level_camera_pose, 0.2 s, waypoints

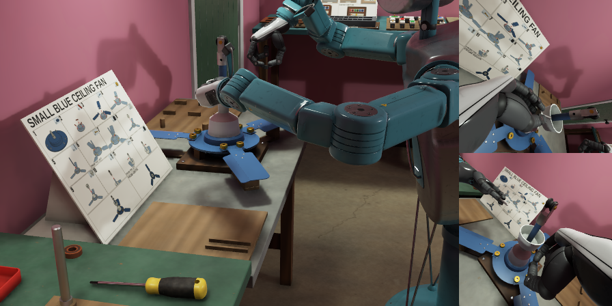R 90 375 1608, -1 97 -24, -100 -3 -7, 2, tips 18 33 107, 18 57 108, 7 44 63. L -29 364 1412, 24 1 97, 84 -50 -20, 5, tips 15 -35 124, 24 -55 125, 6 -55 126. Base. Camera 616, -1 36 93, 100 2 0
R522594652499597476400497493002t500500500i500500500m500500500 L493591603524501597584450480005t500500500i500500500m500500500 B500500500

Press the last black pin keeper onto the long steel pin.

R517592653495587451400492498000t500503498i501496498 L492589607525502597584450480000t501489497i499506498m500508497
